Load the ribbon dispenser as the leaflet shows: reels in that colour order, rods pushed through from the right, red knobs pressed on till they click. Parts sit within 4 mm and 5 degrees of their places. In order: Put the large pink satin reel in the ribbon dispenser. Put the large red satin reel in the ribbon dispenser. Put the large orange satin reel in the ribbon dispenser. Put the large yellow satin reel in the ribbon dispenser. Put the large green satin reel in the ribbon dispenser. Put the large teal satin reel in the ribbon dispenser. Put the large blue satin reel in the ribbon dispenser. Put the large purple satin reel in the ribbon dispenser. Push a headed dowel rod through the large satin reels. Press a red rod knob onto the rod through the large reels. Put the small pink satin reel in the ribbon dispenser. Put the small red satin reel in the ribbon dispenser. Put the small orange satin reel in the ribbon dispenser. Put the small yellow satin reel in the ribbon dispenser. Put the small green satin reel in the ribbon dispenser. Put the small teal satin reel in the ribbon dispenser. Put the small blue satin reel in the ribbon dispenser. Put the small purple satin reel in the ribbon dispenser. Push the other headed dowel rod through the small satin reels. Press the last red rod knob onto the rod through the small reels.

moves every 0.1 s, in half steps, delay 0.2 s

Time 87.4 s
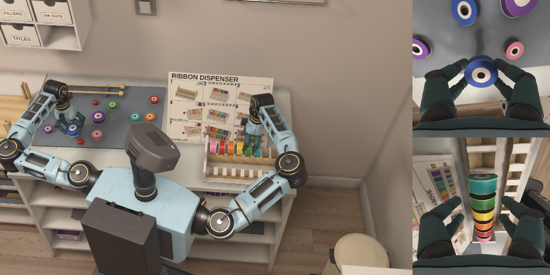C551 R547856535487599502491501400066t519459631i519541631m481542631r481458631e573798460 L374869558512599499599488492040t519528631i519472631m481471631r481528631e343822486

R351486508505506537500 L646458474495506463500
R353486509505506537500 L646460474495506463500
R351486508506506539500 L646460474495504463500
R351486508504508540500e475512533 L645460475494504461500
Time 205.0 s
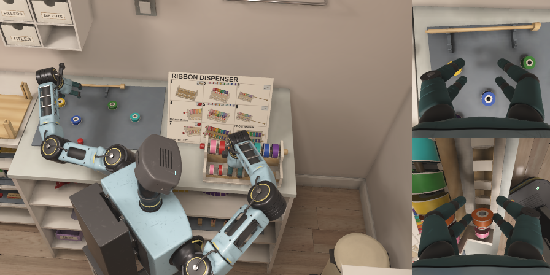C551 R535869513501598521494521402050t519467631i519533631m481529633r481476632e551796429 L362863603514586550599491487054t519535631i519465631m481465631r481535631e374837506

L460524517
L481514508505496506500
L491508502
hold
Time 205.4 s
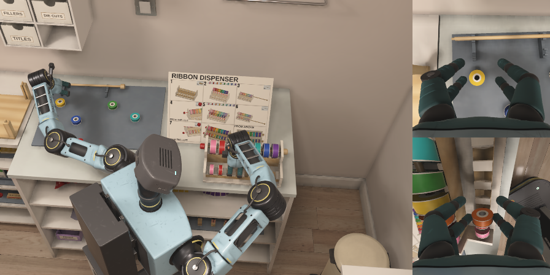C551 R535869513501598521494521402050t519467631i519533631m481529633r481476632e551796429 L347868611505582557600498493054t519535631i519465631m481465631r481535631e376836511

hold
hold
R500506500 L497512497
R500512503 L495526497
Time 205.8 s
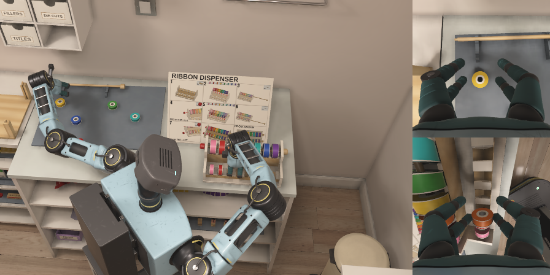C551 R535869513501598521494521402050t519467631i519533631m481529633r481476632e551796429 L345869611503582558600500494054t519535631i519465631m481465631r481535631e376836511

R501524504 L495542497
R499530506 L496548498
R501530504 L497546497
R500522503 L497536497
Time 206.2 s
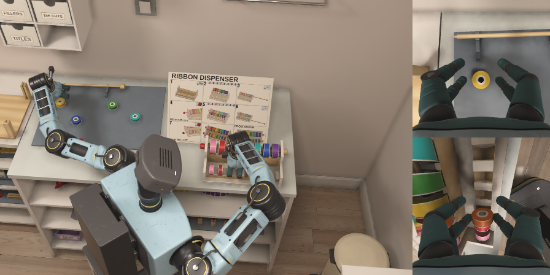C551 R535872514501598521494521402050t519467631i519533631m481529633r481476632e551797430 L345874611503582558600500494054t519535631i519465631m481465631r481535631e376837511

R500512500 L499524496
hold
hold
hold
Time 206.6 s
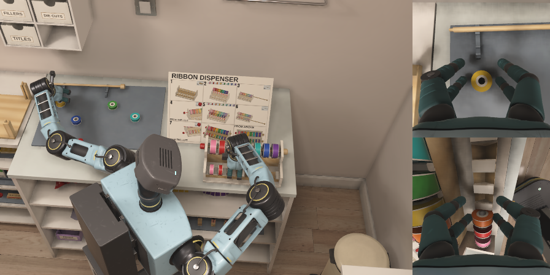C551 R535875515501598521494521402050t519467631i519533631m481529633r481476632e551799431 L344879611503582558600500494054t519535631i519465631m481465631r481535631e377839511

hold
Rm500506500r500491500
Rm500510500r500488500
Rm500513499r500487500
Rm500507499r500490499
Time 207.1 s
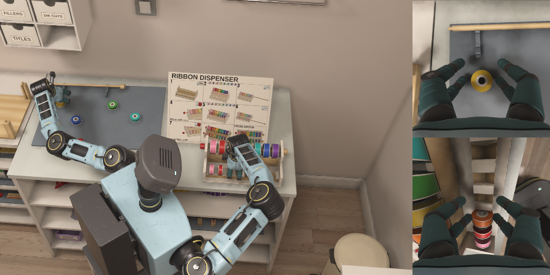C551 R535876515501598521494521402050t519467631i519533631m481530633r481473632e551799431 L344880611503582558600500494054t519535631i519465631m481465631r481535631e377839511

Rm500499499r500497500
Rm500495499r500501500
Rr500503500
hold
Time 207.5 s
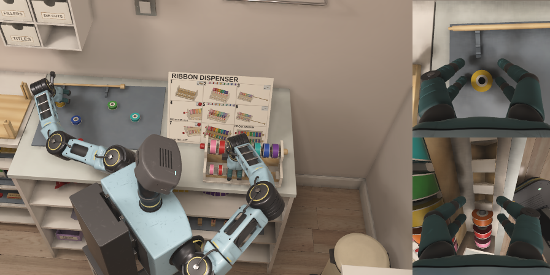C551 R535876515501598521494521402050t519467631i519533631m481538632r481463631e551799431 L344880611503582558600500494054t519535631i519465631m481465631r481535631e377839511

hold
Lm500507500r500494500
Lm500505501r500495501
Lm500505501
Lm500505501r500495501
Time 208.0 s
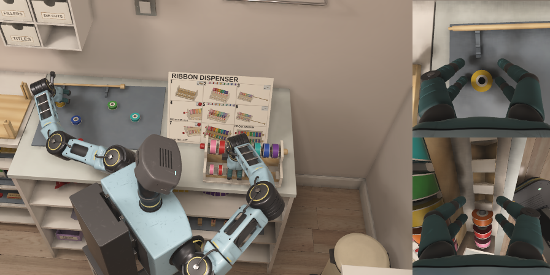C551 R535876515501598521494521402050t519467631i519533631m481535631r481465631e551799431 L344880611503582558600500494054t519535631i519465631m481467631r481533631e377839511

Lm500506500r500495500
Lm500506500r500494500
Lm500507500r500494500
hold
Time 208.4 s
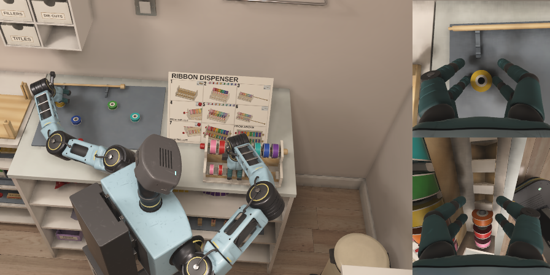C551 R535876515501598521494521402050t519467631i519533631m481535631r481465631e551799431 L344880611503582558600500494054t519535631i519465631m481472632r481528632e377839511

hold
Lm500506499
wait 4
L502498499
hold
hold
R499486496 L502486499
R499472493 L506472498
R501450486501504504500 L519454498499502498500e498492501
R504436479503510510500 L540440498499504496500e497492500
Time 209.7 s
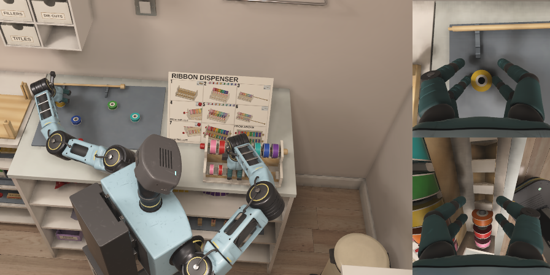C551 R535875515501598521494521402050t519467631i519533631m481535631r481465631e551799431 L345880611503582557600500494054t519535631i519465631m481474633r481528632e377839511

R510436468505518519500 L572436500496508493500e497494497
R517444458506526526500 L604438501494510489500e497494497
R524454447507532531500 L625444501493514488500e500498500
R529464440508534535500 L639448503493514485500e502496506
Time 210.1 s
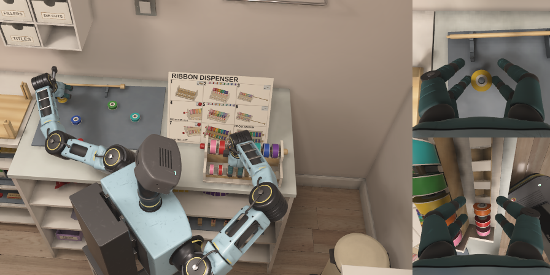C551 R536867512498598522489522403050t519467631i519533631m481535631r481465631e553795427 L350872611506582557600499492054t519535631i519465631m481474633r481528632e376838510

R529468435508536538500 L645452501493516485500e504496512
R531470433508536538500 L647454496493516485500e507498515
R531472433508536538500 L647460484493516485500e506504511
R531472433508536538500 L644464468492516484500e503506503
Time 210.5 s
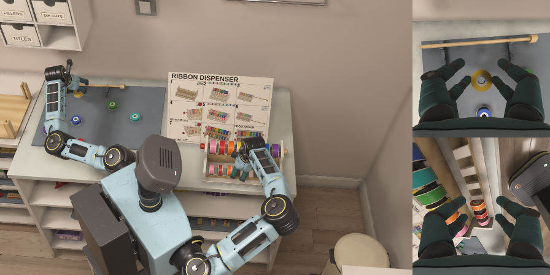C551 R540861504486595528468522408050t519467631i519533631m481535631r481465631e561794414 L370864612515583553599492486054t519535631i519465631m481474633r481528632e376837510

R530474432508538538500 L640470450492516484500e499512493
R530472432508538538500 L637474434492518484500e497516484
R531474431508538538500 L634478424490518485500e498518481
R531474433509536536500 L633480420490518485500e497514484
